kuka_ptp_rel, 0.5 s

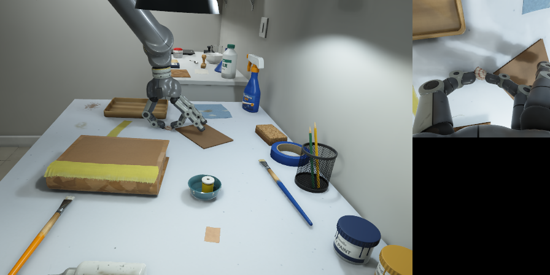R joints 6 48 -14 95 0 39 25, 641 -190 766, 7 -10 -99, 53 -84 12, 18, tips 0 -23 157, 30 118 162, 0 18 159, -30 118 162. Torso joints 702. Camera -21 -828 1157, 74 53 -42, 61 -79 6

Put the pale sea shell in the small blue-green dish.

PTP_REL {A1 -0.26, A2 -0.65, A3 -0.38, A4 1.52, A5 0.61, A6 -0.83, A7 1.07}
GRIP(15.3)
